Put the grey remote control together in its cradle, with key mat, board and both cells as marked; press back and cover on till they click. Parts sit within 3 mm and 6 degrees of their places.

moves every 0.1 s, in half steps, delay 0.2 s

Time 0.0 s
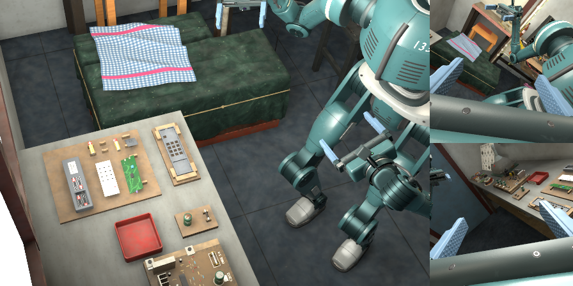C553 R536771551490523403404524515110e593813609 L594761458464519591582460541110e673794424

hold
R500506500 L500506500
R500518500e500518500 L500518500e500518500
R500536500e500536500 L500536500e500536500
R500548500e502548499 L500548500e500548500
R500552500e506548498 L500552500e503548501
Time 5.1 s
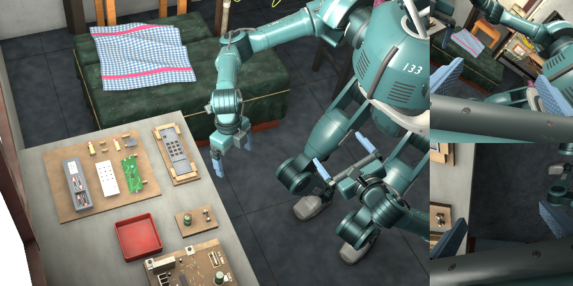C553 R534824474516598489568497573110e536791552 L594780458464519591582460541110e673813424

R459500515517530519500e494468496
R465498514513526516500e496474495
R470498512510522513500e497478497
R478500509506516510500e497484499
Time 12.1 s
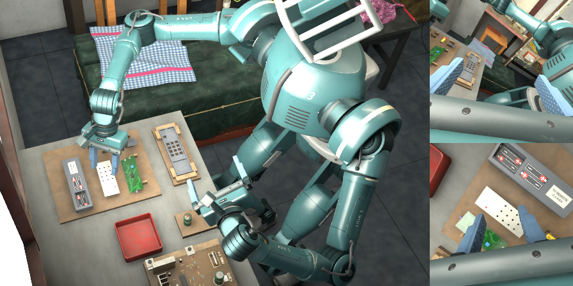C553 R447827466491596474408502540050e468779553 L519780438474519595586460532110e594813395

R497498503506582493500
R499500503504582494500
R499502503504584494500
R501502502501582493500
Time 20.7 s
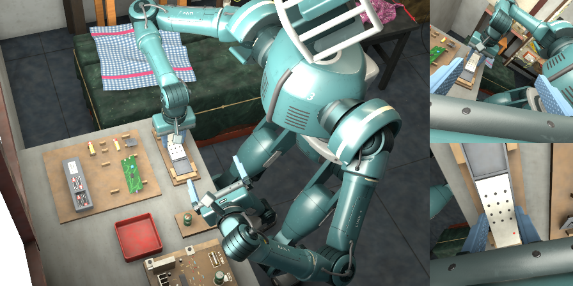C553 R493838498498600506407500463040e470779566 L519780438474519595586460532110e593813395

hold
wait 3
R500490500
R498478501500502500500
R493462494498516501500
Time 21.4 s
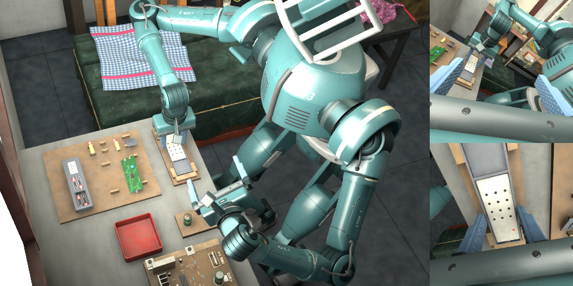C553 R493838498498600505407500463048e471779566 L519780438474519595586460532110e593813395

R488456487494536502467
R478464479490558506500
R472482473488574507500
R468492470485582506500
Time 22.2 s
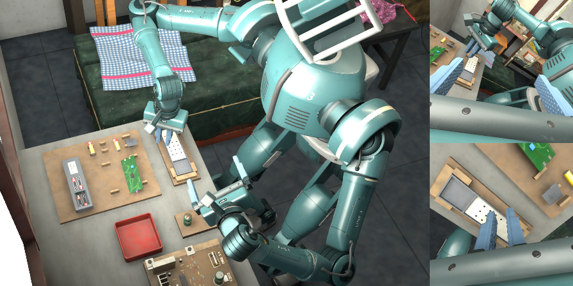C553 R485829491492600496405494530015e470777565 L519780438474519595586460532110e593813395

R470494475495582504500
R470496475499582503500
R470498475501584502500
R473498476504584498500
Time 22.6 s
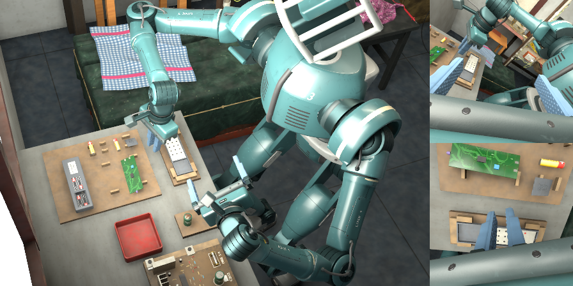C553 R479827486486599497439493579015e469777560 L519780438474519595586460532110e593813395

R474500478507584497500
R476500479510582494500e497488451
R478502479512582493500e497468450
R478500479514582492500e498468453
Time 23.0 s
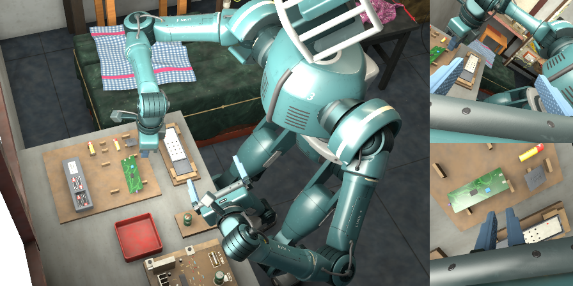C553 R473827481487599509496491599015e468779550 L519780438474519595586460532110e593813395

R480502478515580489500e501474450
R482502477516580487500e503478455
R481502475516580487500
R483506475514576488500
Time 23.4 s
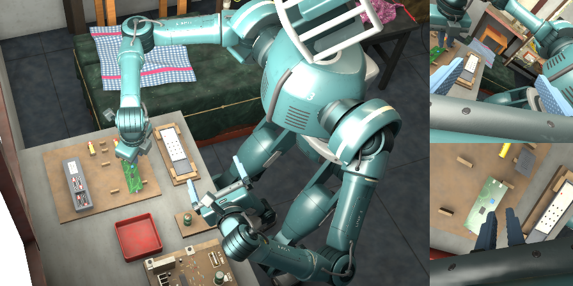C553 R468827477503598522551480584015e468773540 L519780438474519595586460532110e594813395

R484510476513572488500
R489516483510552492500
R494520490505528496500
R498514494502512499500
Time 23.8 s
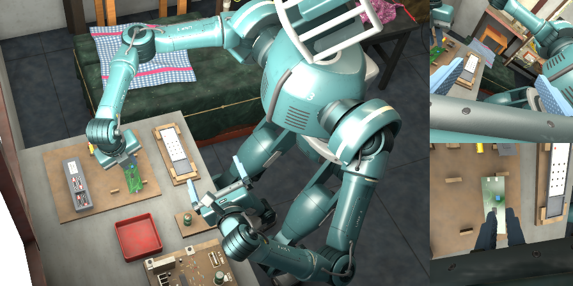C553 R464829472525594524585467541015e469773531 L519780438474519595586460532110e593813395

R497506499
hold
hold
R500508500
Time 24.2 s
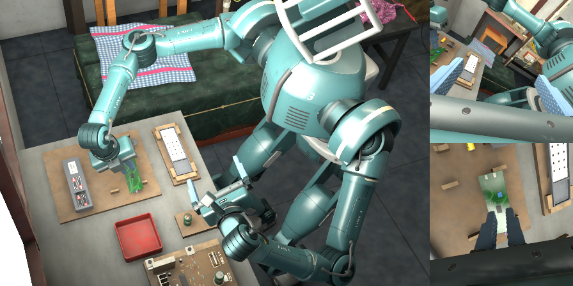C553 R463831470530593522589465528015e470775529 L519780438474519595586460532110e593813395

R501520502499500498500
R503530503
R506534504
R506528504
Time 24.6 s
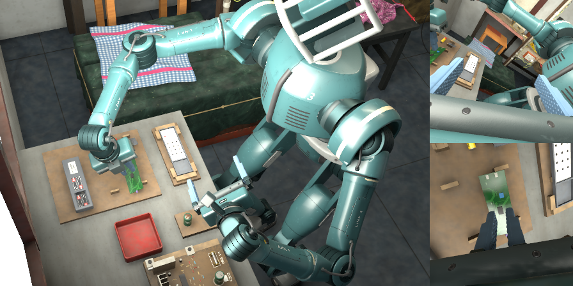C553 R463834471530593522589464529015e470776529 L519780438474519595586460532110e593813395

R505522502
R504512500
hold
hold
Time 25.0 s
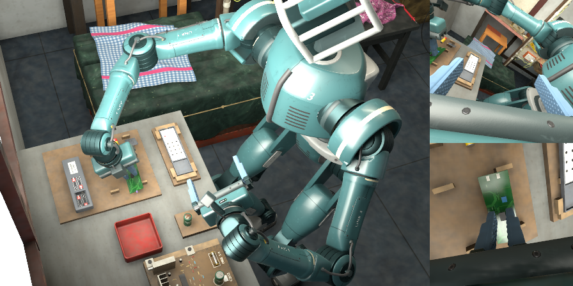C553 R464840471530593522589464529015e470779530 L519780438474519595586460532110e593813395

R500500500
R500500500500500500497
hold
R500500500500500500497
R500500500500500500497
hold
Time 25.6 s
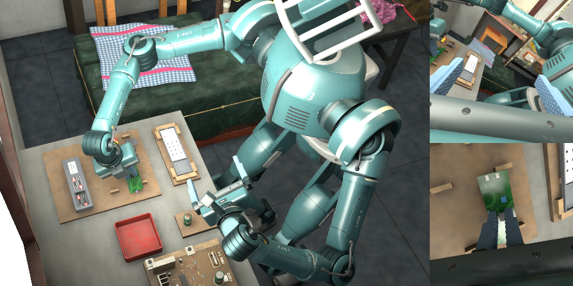C553 R465840471530593522589464529012e470779530 L519780438474519595586460532110e593813395

R500500500500500500497
hold
hold
R498498501
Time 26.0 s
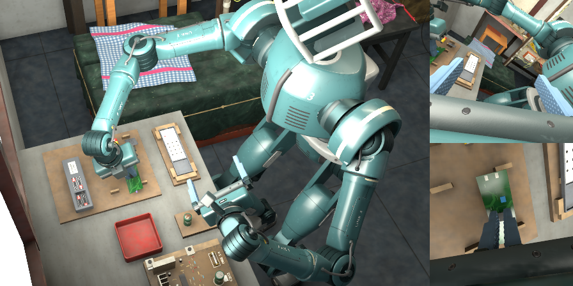C553 R465840471530593522589464529008e470779530 L519780438474519595586460532110e593813395

R498492501
R497482499
R497470499
R497462499500498500500
R498450505496482502500
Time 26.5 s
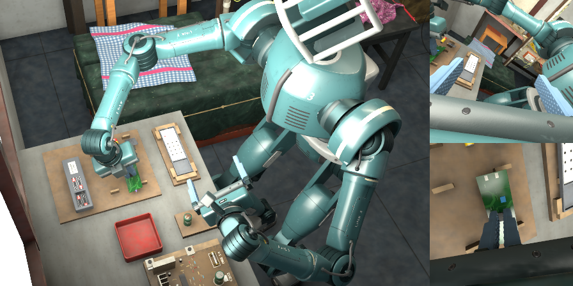C553 R464838471530593522589464529008e470778530 L519780438474519595586460532110e593813395

R503446512492462507500e493460514
R510462520487442512500e491452525
R514484524486428512500
R518498527486420512500
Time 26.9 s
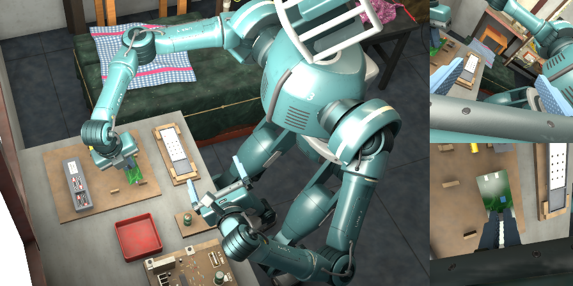C553 R464828472525594523585467541008e469772532 L519780438474519595586460532110e593813395

R520500527485418515500
R520498527484418513500
R519498525484418513500
R520500522485418511500
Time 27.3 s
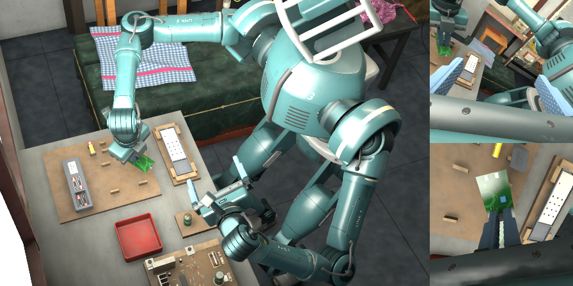C553 R468826477503598521552480583008e467767540 L519780438474519595586460532110e594813395

R524500522488418507500
R524500522490416506500
R525502524491416504500
R527504524494416502500
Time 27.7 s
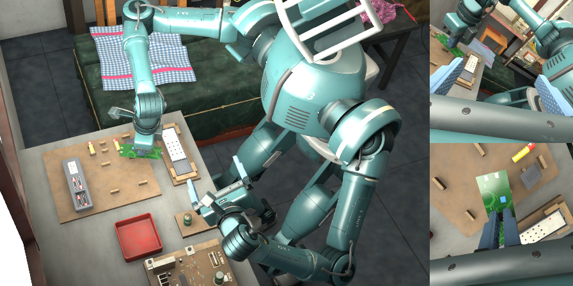C553 R472826482487599507495492600008e467767552 L519780438474519595586460532110e594813395

R530504525496416502500
R530504525497416499500
R530506526501416497500
R531508528505416496500
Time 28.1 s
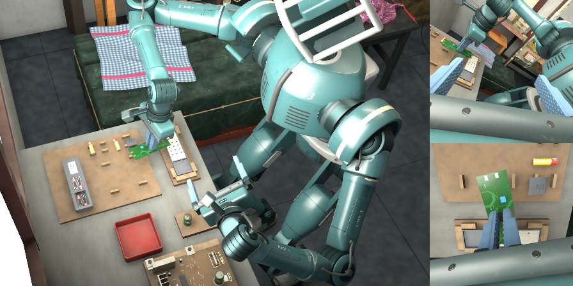C553 R478826487484599493438496578008e469768563 L519780438474519595586460532110e594813395

R534508529507414495500e508494531
R534508529507414495500
R532510530507414495500
R529520529507420495500
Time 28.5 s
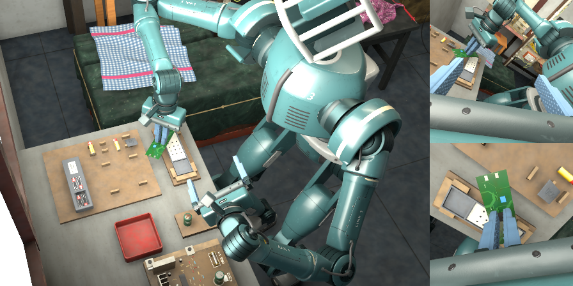C553 R485828493493599488404497529008e471768571 L519780438474519595586460532110e594813395

R526530526506430498500
R518534517504456498500
R507530506502480499500
R503518501
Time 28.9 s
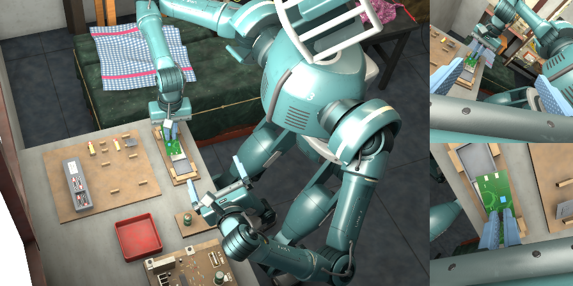C553 R492832498502600492404500472008e472769575 L519780438474519595586460532110e593813395

R500506500
hold
hold
R498504501498500501500
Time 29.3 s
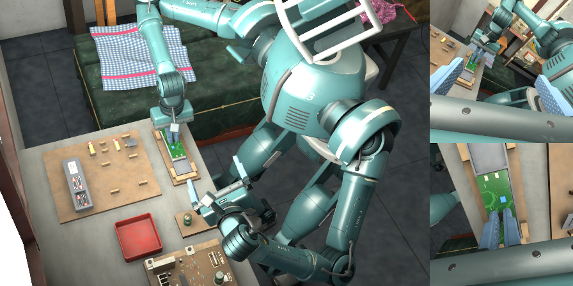C553 R493836499503600493407500463008e472771575 L519780438474519595586460532110e593813395

R498510501
R500512500
R499510498
R500506500
R500504500501500502508
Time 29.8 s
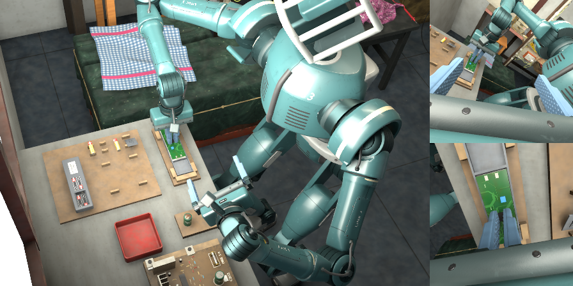C553 R492837499503600492407500463008e473772576 L519780438474519595586460532110e593813395

hold
R500502500500500500500
hold
hold
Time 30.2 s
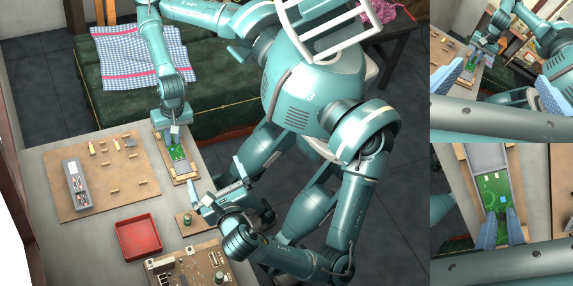C553 R492838499502600492407499463016e472772575 L519780438474519595586460532110e593813395

R500500500
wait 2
R500490500
R497478499
R488464492497500499500
R471456482497500499540e498478494
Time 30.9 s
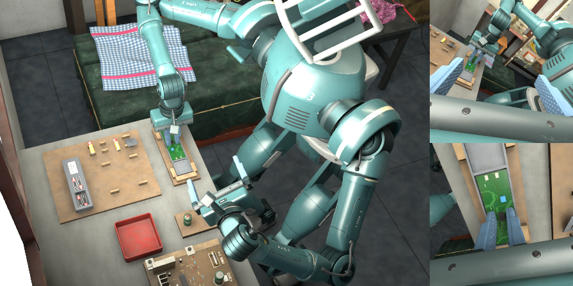C553 R492838499502600492407499463016e473772575 L519780438474519595586460532110e593813395

R442466463493500499540e495482489
R419482445490500496540e492492480
R407492437487500495534e490498470
R404492436487500495500e489504461
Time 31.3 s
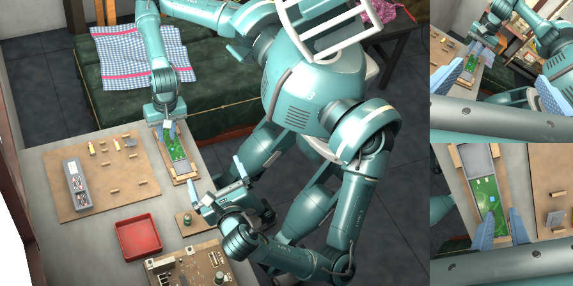C553 R486830495503599490407499464028e472768575 L519780438474519595586460532110e594813395

R404492436488500496500e488506460
R404494436488500496500e488508449
R402494434488500496500e489504446
R402494436488500496500
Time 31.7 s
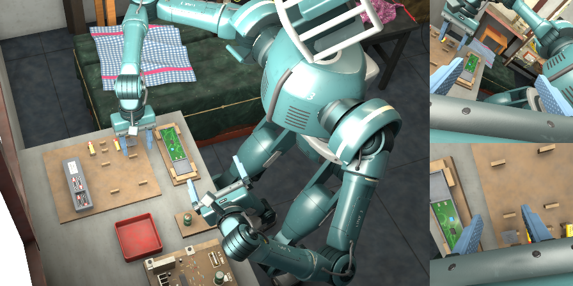C553 R466829483507598481407500464062e470769567 L519780438474519595586460532110e593813395

R402494436486500497500
R408494438488500496500
R417500445488502496500
R433508452490502497500
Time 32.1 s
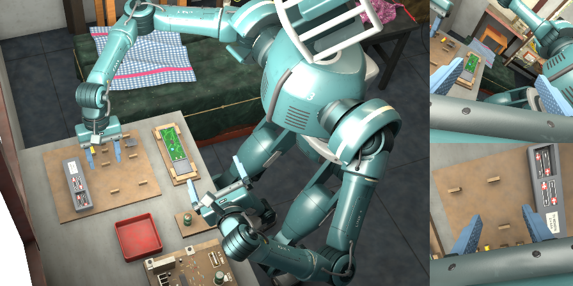C553 R445827470510596473407499464062e467770554 L519780438474519595586460532110e594813395

R455514469
R476518484496500500500
R491514495498500501500
hold
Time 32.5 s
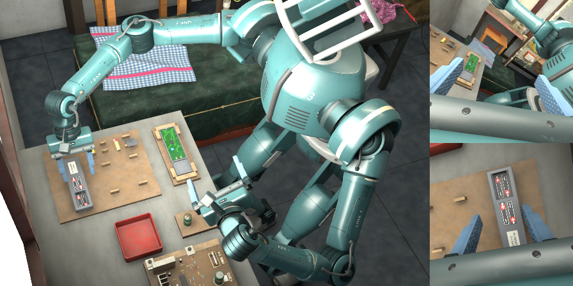C553 R431828460512594467407499464062e468773539 L519780438474519595586460532110e593813395

hold
hold
R498506501
R496512502
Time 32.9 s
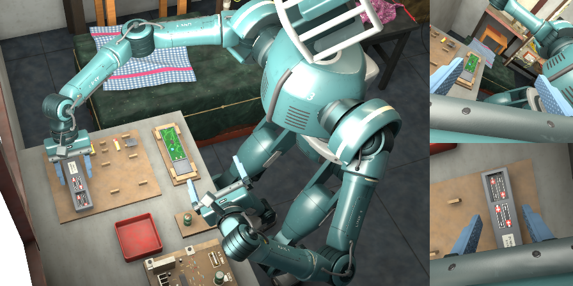C553 R430830460512594467407499464062e468774538 L519780438474519595586460532110e593813395

R499520503
R499524503
R499526503
R500526500
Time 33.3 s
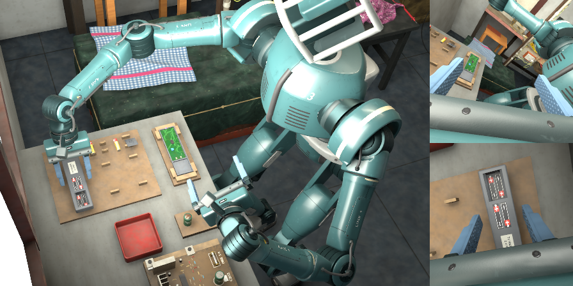C553 R429832460511594467407499464062e468775538 L519780438474519595586460532110e593813395

R500522500
R500518500
R500512500
hold
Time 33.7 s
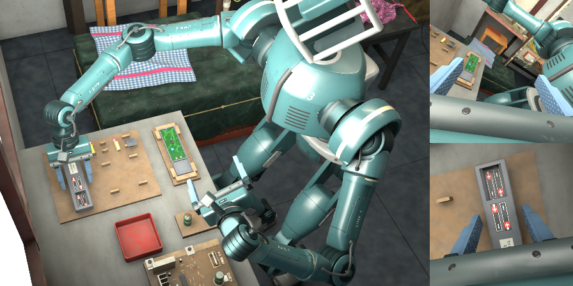C553 R429837460511594467407499464062e468777538 L519780438474519595586460532110e593813395

hold
hold
R500498500500500500460
R500498500500500500460
R500500500500500500460
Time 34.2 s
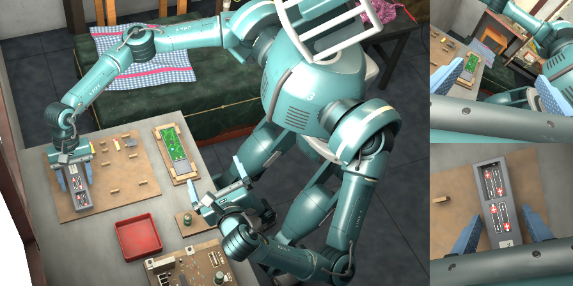C553 R429839460511594467407499464062e468778537 L519780438474519595586460532110e593813395

R500500500500500500460
R500500500500500500490
R500500500500500500490
R500496500500500500490
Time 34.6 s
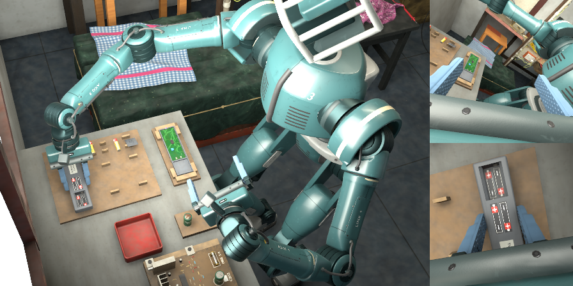C553 R429839460511594467407499464047e468778537 L519780438474519595586460532110e593813395

R500490500
R500482500
R500474500
R508462503
R522448511
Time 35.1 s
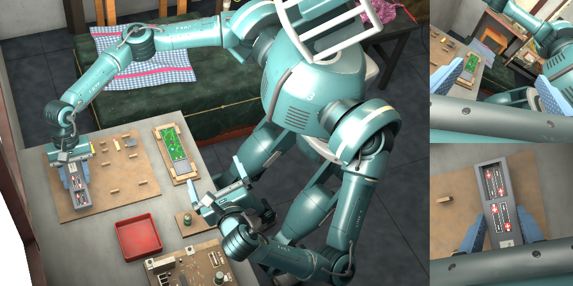C553 R429836460511594467407499464047e468777538 L519780438474519595586460532110e593813395

R545452525
R577474540
R596494549
R606502552e508492588
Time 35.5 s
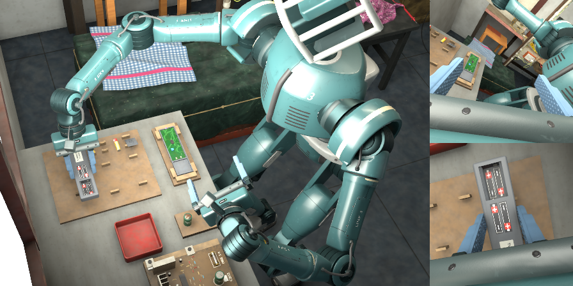C553 R436827463511594466407498464047e467773545 L519780438474519595586460532110e593813395

R606504554501498497500e512492577
R606504554e515492574
R606504552
R606506552
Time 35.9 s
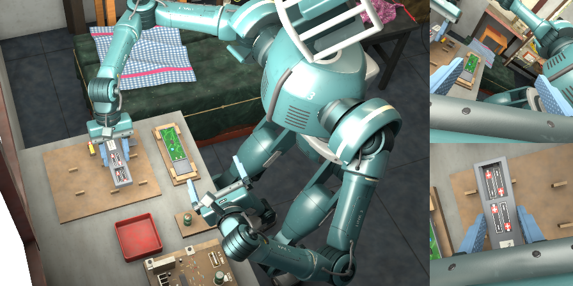C553 R458827474512593466407498464047e469771563 L519780438474519595586460532110e594813395

R604502553
R604506554
R595512547
R581522538
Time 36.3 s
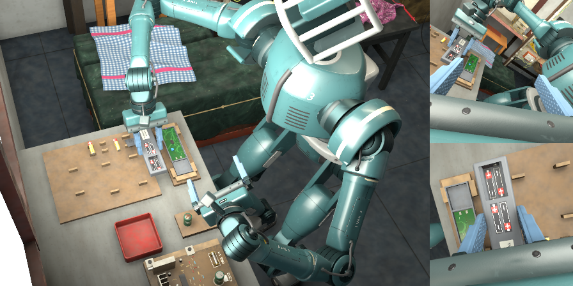C553 R480827484512593466407499464047e473771576 L519780438474519595586460532110e593813395

R554528526
R527532513
R509524505
R500512500
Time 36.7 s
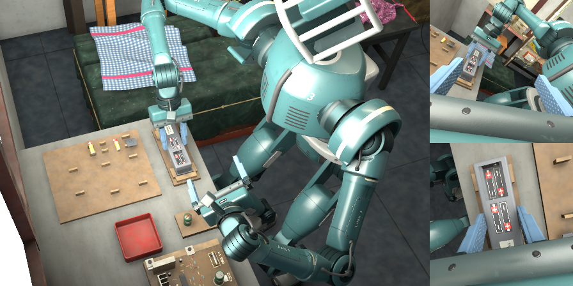C553 R495832491513593466407499463047e476772583 L519780438474519595586460532110e593813395

R500502500
hold
R500500500
R500502500
R500506500
R500510500
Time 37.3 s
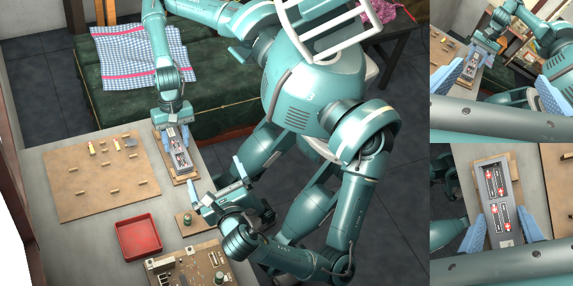C553 R496834491513593466407500463047e477773584 L519780438474519595586460532110e593813395

R499510498
R499510498
R500510500
R500512500
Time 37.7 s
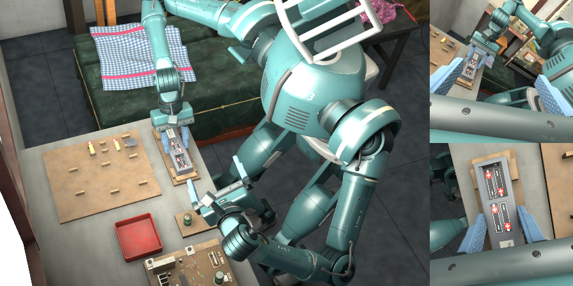C553 R496836491513593466407499463047e476774583 L519780438474519595586460532110e593813395

R501516502
R501520502
R501526502
R500522500
